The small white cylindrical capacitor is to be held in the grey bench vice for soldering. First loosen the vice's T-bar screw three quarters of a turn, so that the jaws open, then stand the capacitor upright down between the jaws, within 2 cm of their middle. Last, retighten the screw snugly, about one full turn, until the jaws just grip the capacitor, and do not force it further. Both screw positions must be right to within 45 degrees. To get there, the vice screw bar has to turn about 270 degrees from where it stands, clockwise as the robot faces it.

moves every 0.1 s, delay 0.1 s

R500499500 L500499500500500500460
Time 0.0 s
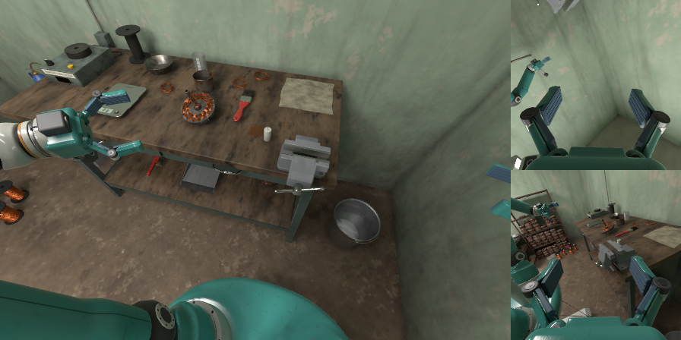C554 R598580299419507558558519579096e593545226 L441571330591507541464463586096e423534252

L504501500502500504460
L510504500505499511460
L518508501509498518460
L524511501513498523460
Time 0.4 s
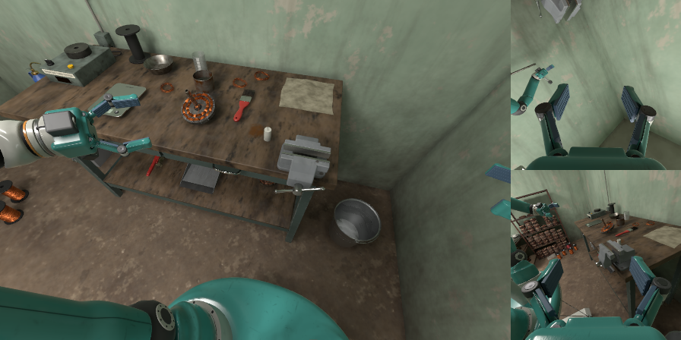C554 R598580299419507558558519579096e593545226 L444572330589515543468455583071e424534250

L527513501515500526460
L529515501515501527460
L531516501515503527465
L531517501515504527500
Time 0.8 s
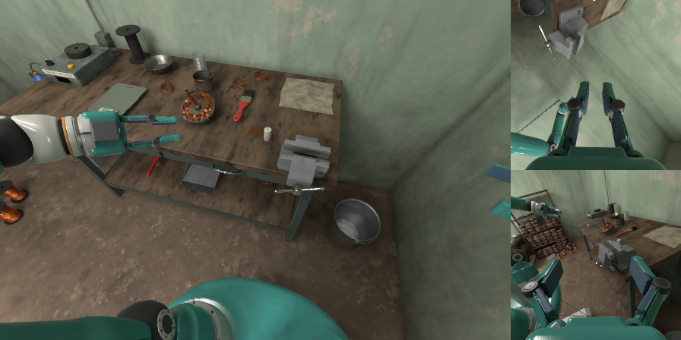C554 R598580299419507558558519579096e593545226 L456579331579537548491430570013e428533239

L531517500514506526500
L532517500513507525500
L533517500512508525500
L533518499511510524500
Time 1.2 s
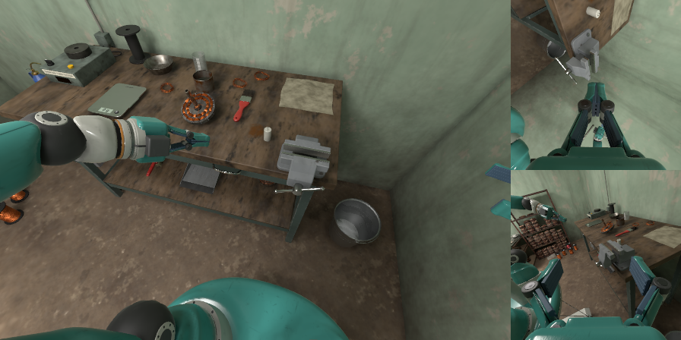C554 R598580299419507558558519579096e593545227 L470587331566556551527420553000e422536233

L533517499511511522500
L532517499510511521500
L532517499510511519500
L532517499509512518500
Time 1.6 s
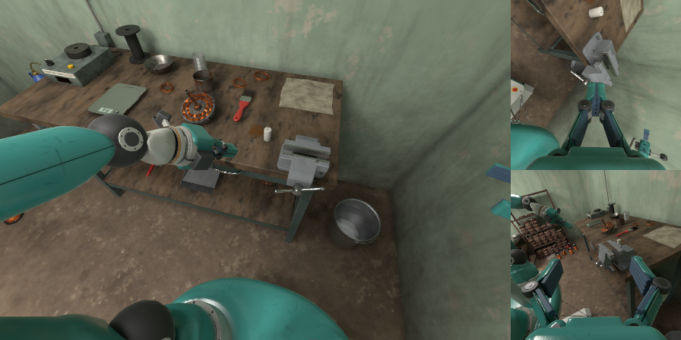C554 R598580299419507558558519579096e593545227 L485595331553568551560428534000e417537241

L534518498509513518500
L536520498510514519500
L539523498511516519500
L542525497513517519500
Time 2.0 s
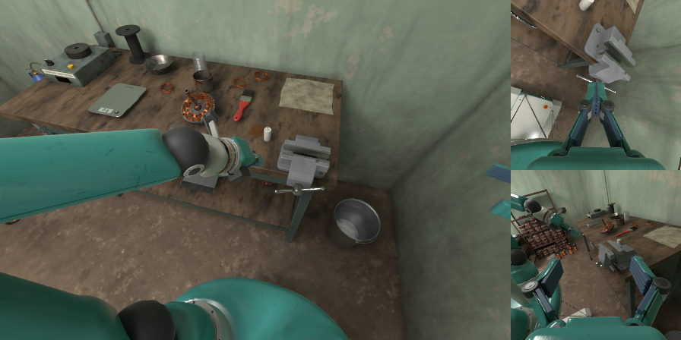C554 R598580299419507558558519579096e593545226 L500604330543574551583445509000e423535255

L543526497514518518500
L543527497515518516500
L541526498516516514500
L539525498517514511500
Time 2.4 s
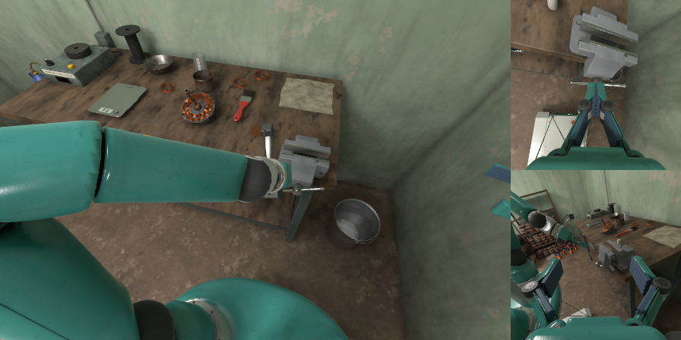C554 R598580299419507558558519579096e593545226 L519616329538573556593470477000e441533269

L533520499517510507500
L526515500516507502500
L516508500511504499500
L506502500505502498500
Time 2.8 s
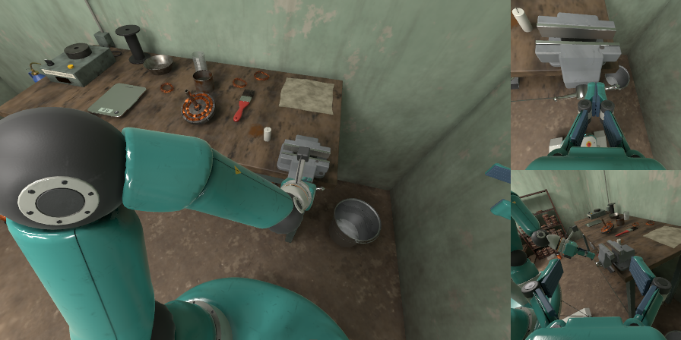C554 R598580299419507558558519579096e593545226 L533625328540562567590486459000e460536276

hold
hold
hold
hold
hold
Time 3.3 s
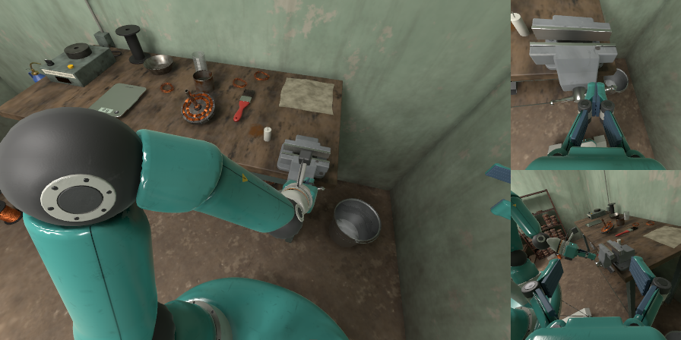C554 R598580299419507558558519579096e593545226 L534625328542560568589486458000e463537277

L499498500
hold
L500498500
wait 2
L506505504
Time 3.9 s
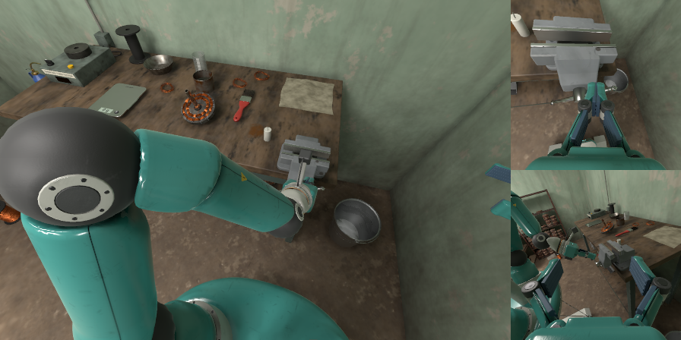C554 R598580299419507558558519579096e593545226 L533625329542560568589486458000e462537277

L512511508
L515513510
L515513508500501500500
L516513502500502500500
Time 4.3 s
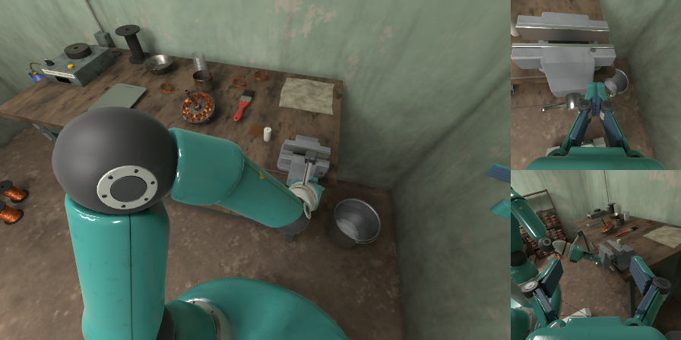C554 R598580299419507558558519579096e593545226 L539630332542560568589486458000e468539281

L517514497499503501500
L516519495498503501500
L513526494498502501500
L510531494498502501500
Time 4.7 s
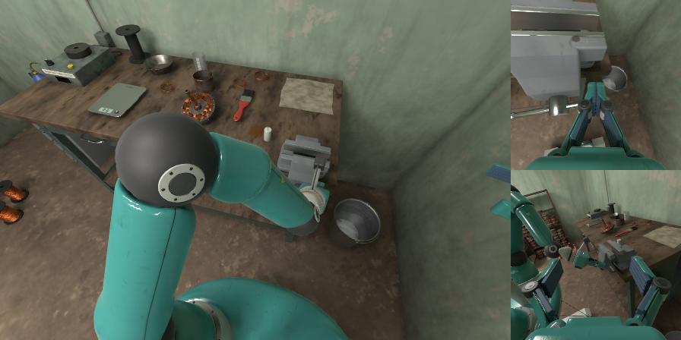C554 R599580299419507558558519579096e593545226 L545638332543562566588486455000e476544284

L505535495497501501500
L494536498496500502500
L484536500496499502500
L476531503497497501500
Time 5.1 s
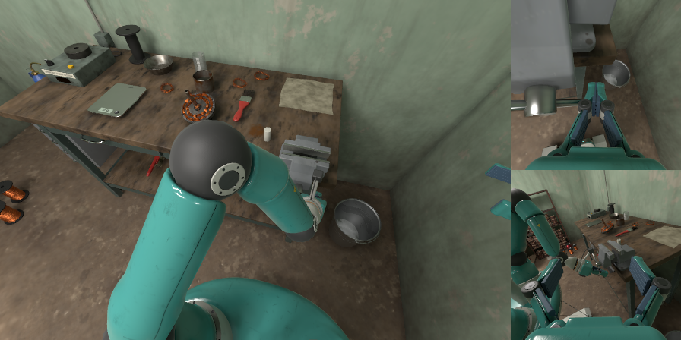C554 R598580299419507558558519579096e593545226 L545652332542564564589487456000e485551290

L470525505497496501500
L465515507497495501500
L461508508498494501500
L461498509499494501500
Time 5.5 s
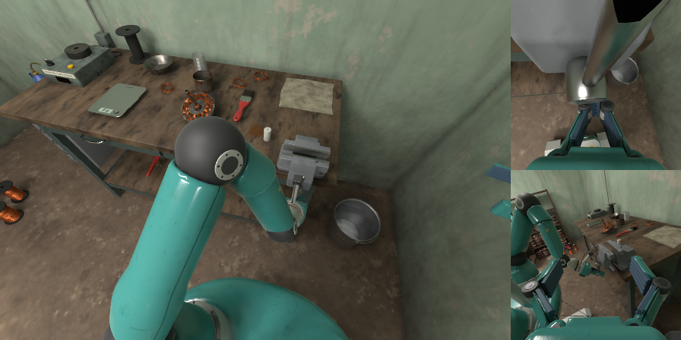C554 R598580299419507558558519579096e593545227 L533661334537567564591486461000e483556298

L462488509500494500500
L466478508501495499500
L472472506501496499500
L479466505502497499500
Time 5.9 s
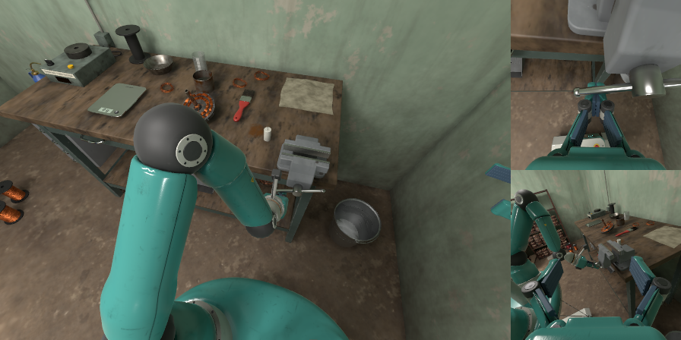C554 R598580299419507558558519579096e593545226 L518656337533567567594486468000e472552299

L486463504503497499500
L494461503503498498500
L505460501503500498500
R500499499 L512465498503501498500
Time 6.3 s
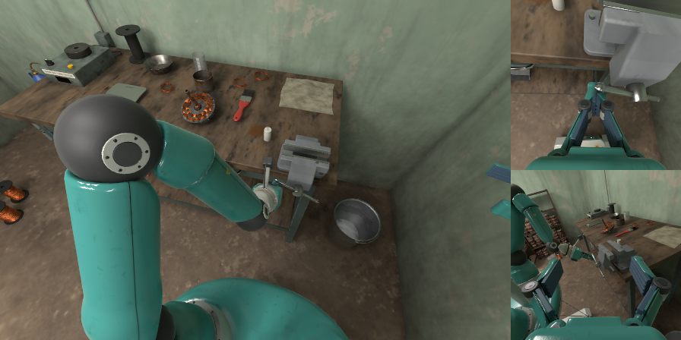C554 R599580299419507558558519579096e593545226 L514642338532564569594486470000e461543290

L515474497503502498500
L510485499
L503491501
hold
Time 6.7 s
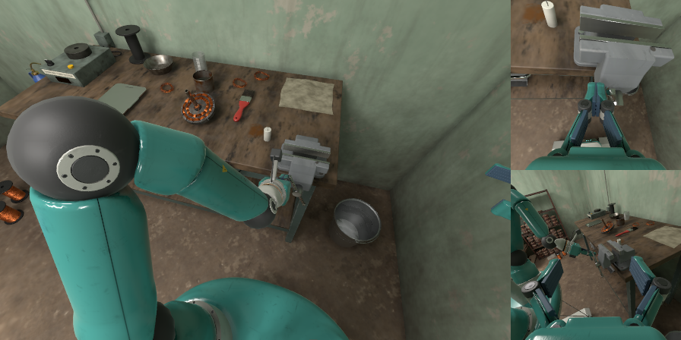C554 R598580299419507558558519579096e593545226 L519633337534562571593485467000e458539284

hold
hold
hold
L493491495498500502500
L486482492495500504500
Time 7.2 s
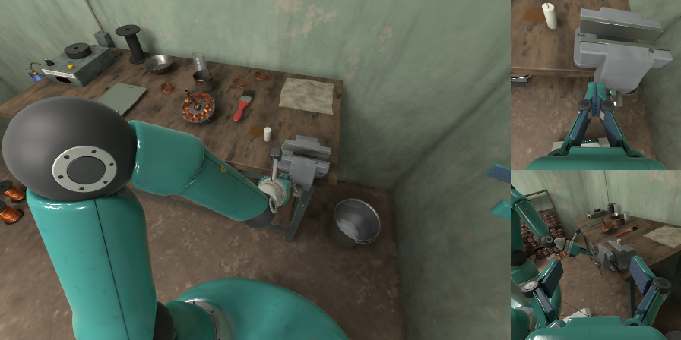C554 R598580298419507558558519579096e593545226 L518633337534562570593485468000e458539283

L483477495492499505500
L483476503491499505540
L486477512491500505540
L488479519491500505540
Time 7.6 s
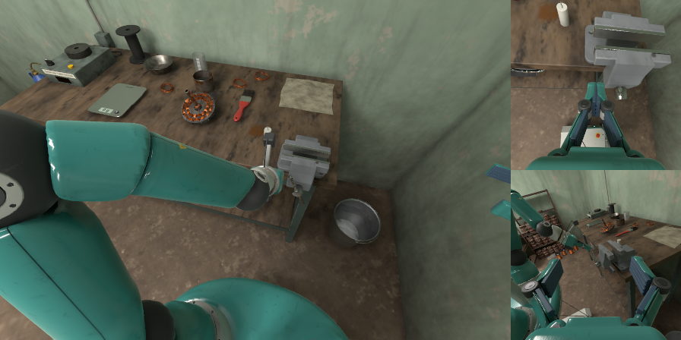C554 R598580299419507558558519579096e593545227 L511623337529572563595488470000e447535275

L490483528491500505540
L492487536492500506540
L494492545492500506530
L496496551492500505500
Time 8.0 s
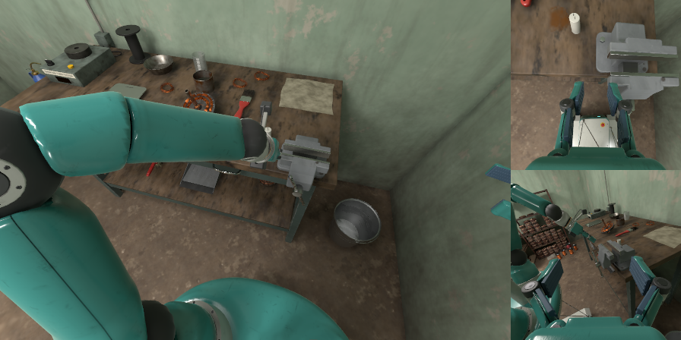C554 R598580299419507558558519579096e593545227 L507617350523581553596492472043e444536277

L498501553493500505500
L500504553494500504500
L502506550495500504500
L503508547496500504500
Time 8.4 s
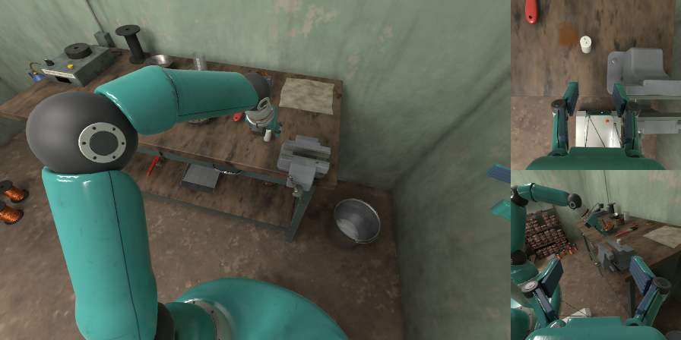C554 R598580298419507558559519579096e593545226 L507618374517588544596495473052e452544293

L504510543496499503500
L504512539496499503500
L503514534496500503500
L503515529497500503500
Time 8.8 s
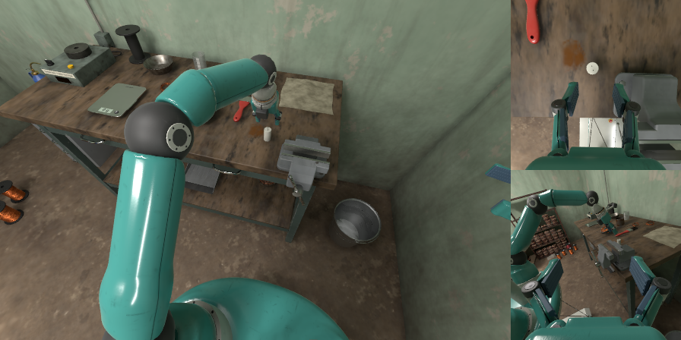C554 R598580298419507558559519579096e593545226 L508623392512592537596498473052e462559308

L503516522497499502500
L503515515497499502500
L501509508
L500502502500500501500
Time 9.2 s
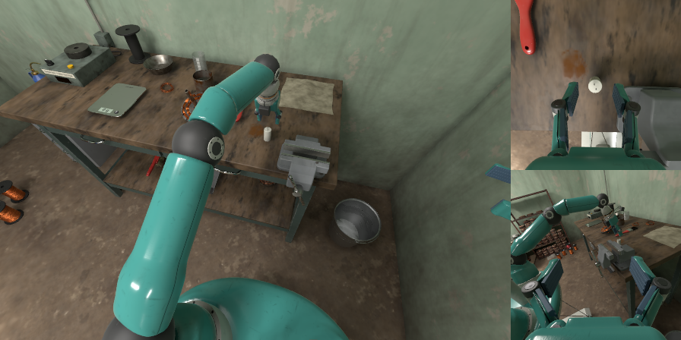C554 R598580298419507558558519579096e593545226 L510631400509595531597500474052e471575317

hold
hold
hold
hold
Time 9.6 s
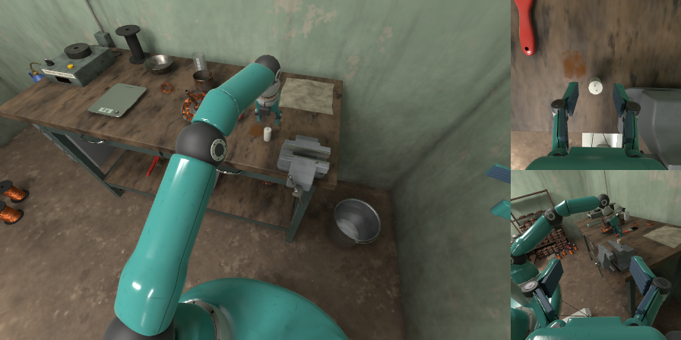C554 R598580299419507558558519579096e593545226 L509631401508595531596500474052e472577318

L499506499
L499515498
L499519498
L500517499
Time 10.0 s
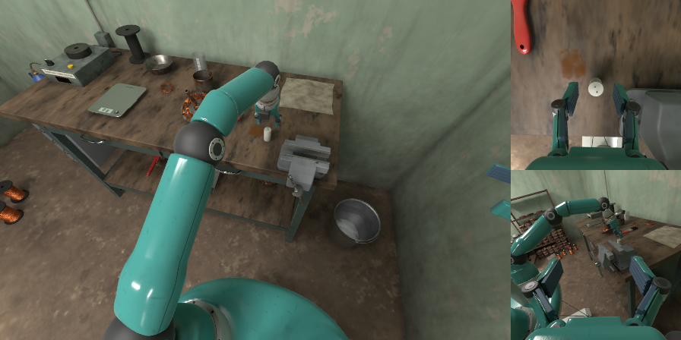C554 R598580299419507558558519579096e593545226 L509636400508595531597500474052e471577318

L500515499
L500513499500500500469
L500508499
L500504499
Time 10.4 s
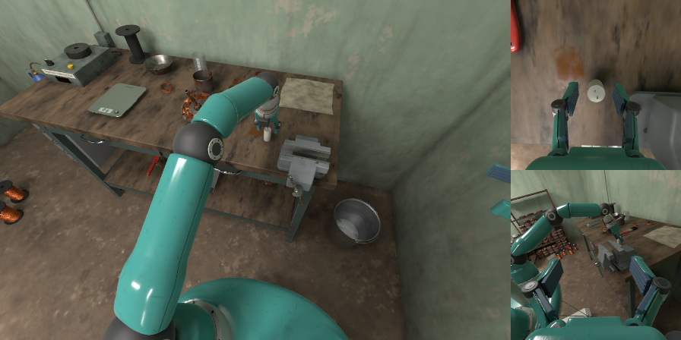C554 R598580298419507558558519579096e593545226 L509643400508595531597500474052e471578319

hold
hold
hold
hold
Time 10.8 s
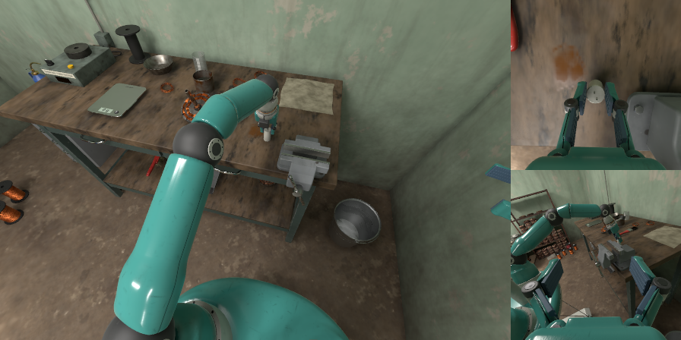C554 R598580299419507558558519579096e593545226 L509643400508595531597500474027e471578319

hold
L500498499500500500494
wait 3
L499488497
L498477492
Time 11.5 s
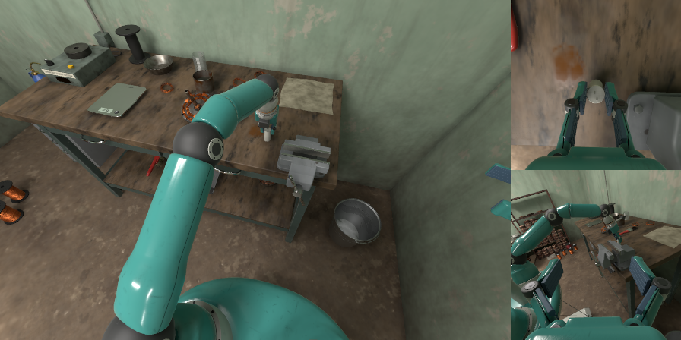C554 R598580298419507558558519579096e593545226 L509643400508595531597500474027e471578319

L497470479
L496469466
L495472456
L495478451
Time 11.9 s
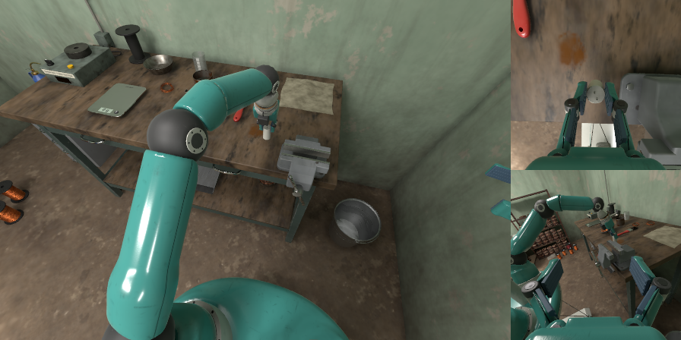C554 R598580299419507558558519579096e593545226 L508631389508594532597500474027e466565313

L495483451
L497487453
L501492462
L504495473
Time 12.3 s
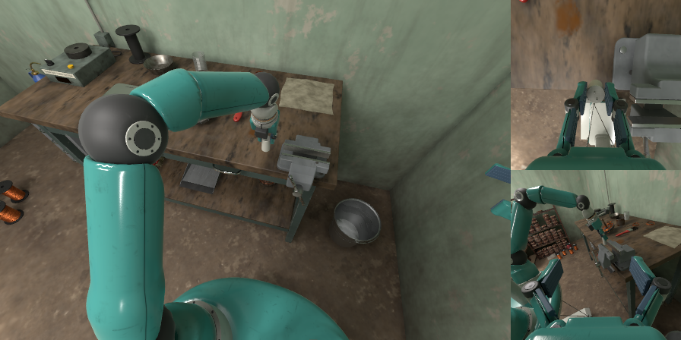C554 R598580299419507558558519579096e593545227 L506625369508594532597500474027e458549299

L504497486
hold
hold
L500499500
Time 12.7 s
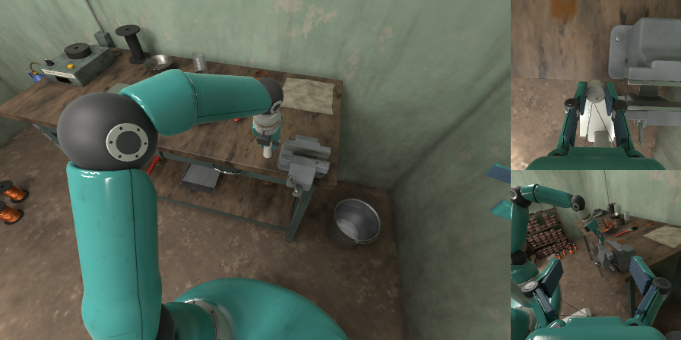C554 R598580298419507558558519579096e593545226 L508624363508595531597500474027e457546295

L501499499
L506499496
L511499494
L517499493
L522499493
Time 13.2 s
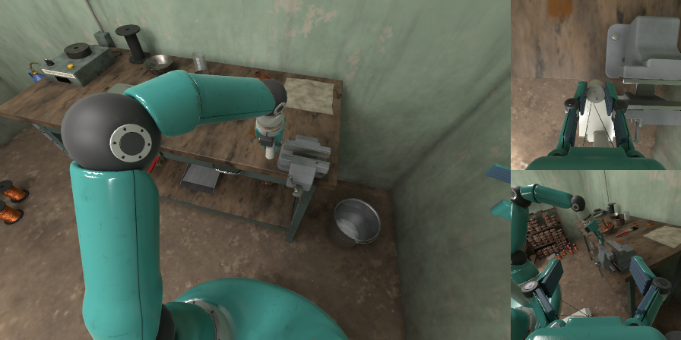C554 R598580299419507558558519579096e593545226 L510624362508595531597500474027e458546295

L526500492
L528500492
L529500492
L528499492500500499500
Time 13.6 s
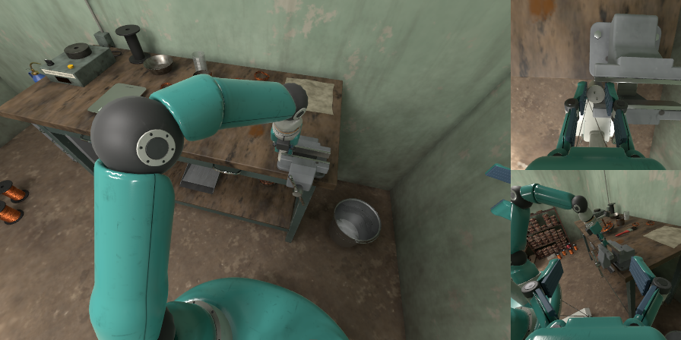C554 R598580299419507558558519579096e593545226 L521625359508595531597501474027e465547295

L525500492
L521501493
L515503496
L508504498
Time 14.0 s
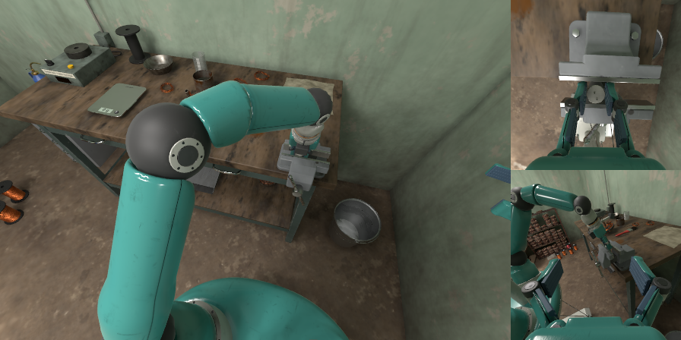C554 R598580299419507558558519579096e593545226 L532625356508595531597500474027e473550295

L504505499
L501505499
L500503500
hold
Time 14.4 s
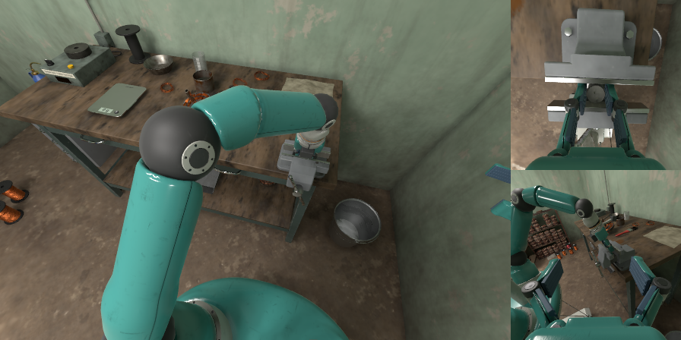C554 R598580299419507558558519579096e593545226 L535628355509595531597500474027e475551296

hold
L499500499500500500515
hold
hold
L500500500
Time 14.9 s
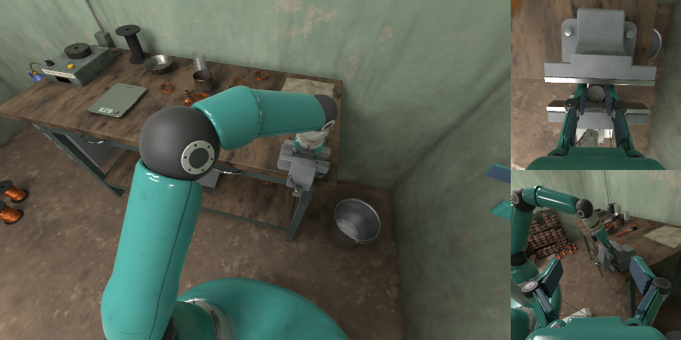C554 R598580299419507558558519579096e593545226 L535628355509595531597500474029e475551296

hold
hold
L499496499501500500500
L499487497504500499500
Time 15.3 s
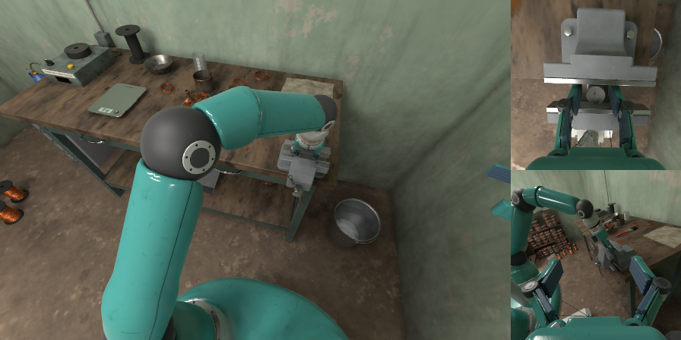C554 R598580299419507558558519579096e593545226 L535628356509595531597500474042e475551296

L499478494507500498460
L498474487510502495460
L497476477513504493460
L495483466514504492500
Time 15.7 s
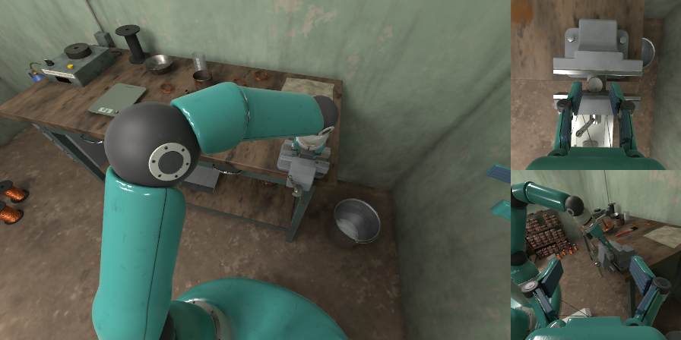C554 R598580299419507558558519579096e593545226 L534620352514589543596498472040e470546290

L495490459514504492464
L495498459513504492500
L495506463512504492500
L496511472512504492500
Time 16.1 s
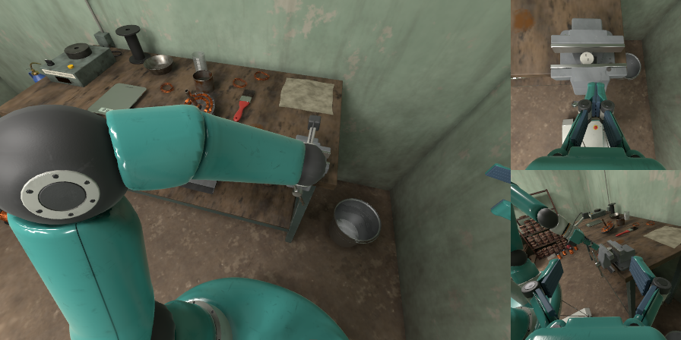C554 R598580299419507558558519579096e593545227 L532617335528576559593493465000e459536277

L497513482511504493500
L499514491509503494500
L501512497508503494500
L501506500
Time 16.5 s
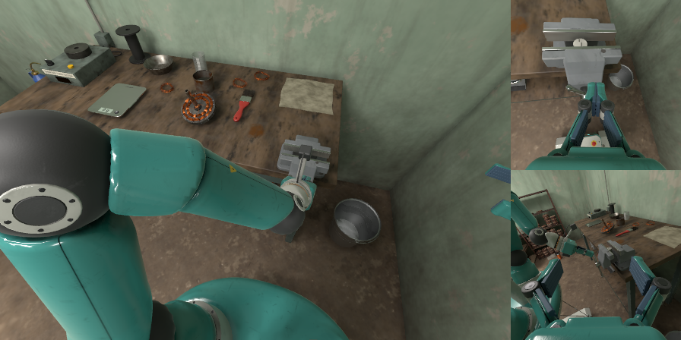C554 R598580299419507558558519579096e593545226 L531623328538563568590490458000e459535275

L501501500
hold
hold
L501503508
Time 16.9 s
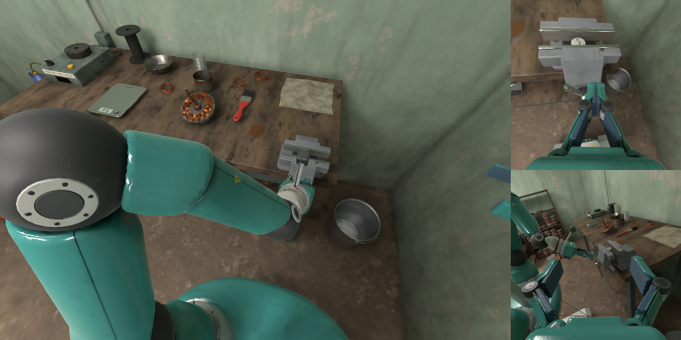C554 R598580299419507558558519579096e593545226 L531624328540560569590489457000e460536276

L501508516500499500500
L495508517500498500500
L489505514500497499500
L482504510500497500500
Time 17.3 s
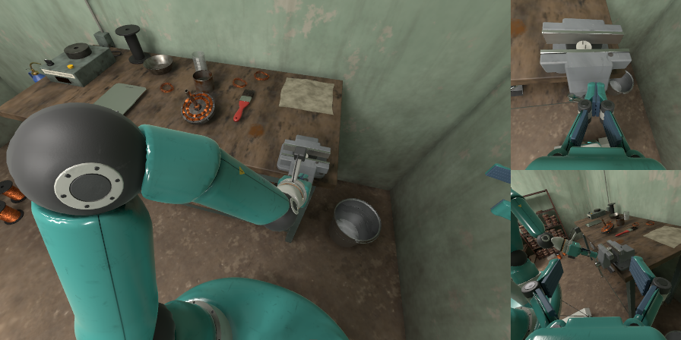C554 R598580298419507558558519579096e593545226 L530628334539560570590489459000e462538279

L478505507499496500500
L473510507499495500500
L472518507498496501500
L475526506497496502500
